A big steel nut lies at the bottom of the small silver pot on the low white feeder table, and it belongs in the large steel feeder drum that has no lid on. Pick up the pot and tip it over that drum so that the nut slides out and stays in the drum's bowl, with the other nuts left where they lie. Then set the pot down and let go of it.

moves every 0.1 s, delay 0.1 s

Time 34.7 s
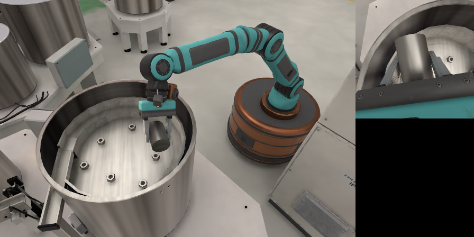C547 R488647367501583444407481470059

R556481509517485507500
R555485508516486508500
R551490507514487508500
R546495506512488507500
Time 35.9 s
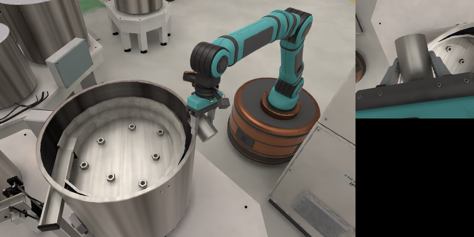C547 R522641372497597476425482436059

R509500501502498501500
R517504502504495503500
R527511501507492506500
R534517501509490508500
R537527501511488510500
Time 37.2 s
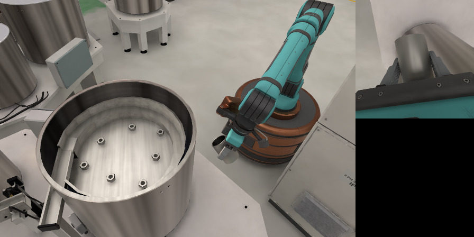C547 R544672370470595500458487410059

R505553497508485517500
R503552497508485517500
R501550497507485518500
R499547498506486519500
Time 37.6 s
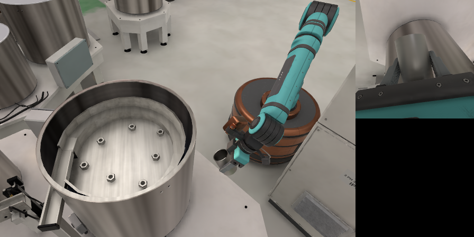C547 R545690369452588502477490403059

R496546498505486519500
R495546498505486519500
R494547497504485519500
R492548496503485519500
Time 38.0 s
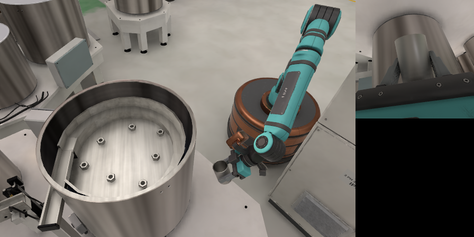C547 R544707368434575499495494400059

R491551495502486519500
R490555494501487518500
R489559493501488517500
R489563492500491513500
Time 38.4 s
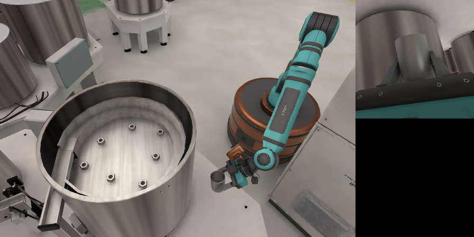C547 R541724366421560489512498401059

R489566492500494508500
R489566492
R489565493
R490559495
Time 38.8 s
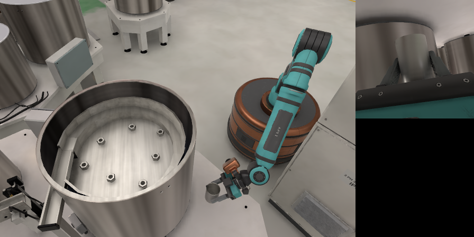C547 R537746363416551483520500402059

R491552497
R492543499
R494535500
R495526501
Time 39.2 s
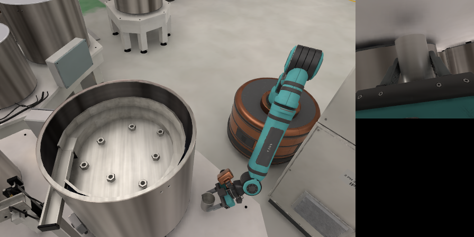C547 R534766362416551482521500402059

R497518501
R498510501
hold
hold
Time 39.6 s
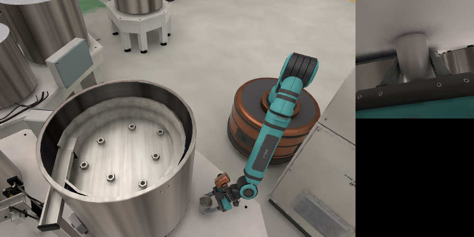C547 R532773362415550482520500402059

hold
R501499500500500501524
hold
hold
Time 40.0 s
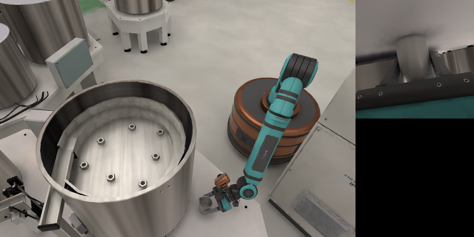C547 R532773362415550482520500402082

hold
R505495502500500499526
R512490503
R522482505500500497500
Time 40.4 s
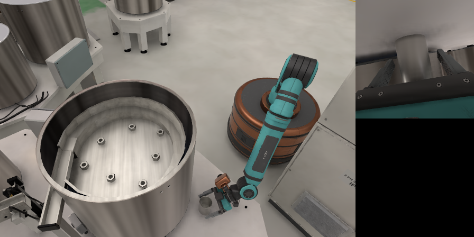C547 R532773362415550482520500402104

R531474507501500494500
R536466509502500489500
R537459508503500486500
R535457507503500485500
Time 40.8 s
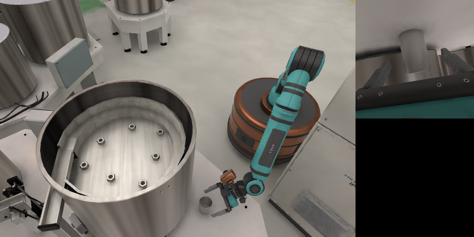C547 R541766364418555483520500402109

R531457506503500487500
R525461505502500490500
R519466504
R513475503500500496500
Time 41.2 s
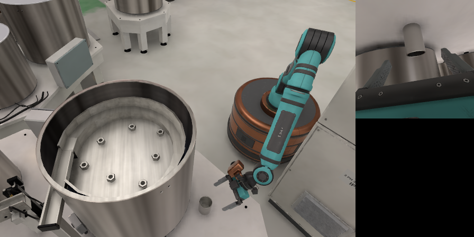C547 R552751366428568485520500402109

R507485502500500498500
hold
hold
hold
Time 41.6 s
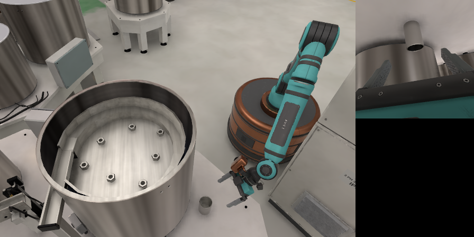C547 R554747367430570485521500402109

hold
hold
hold
hold
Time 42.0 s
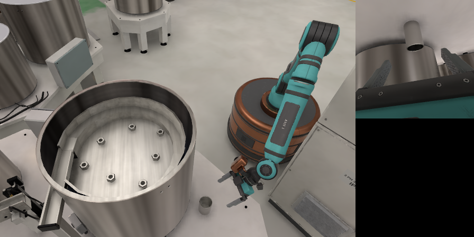C547 R554747367430570485520500402109

hold
hold
hold
hold
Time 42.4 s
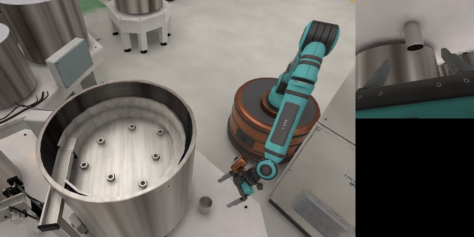C547 R554747367430570485520500402109

done
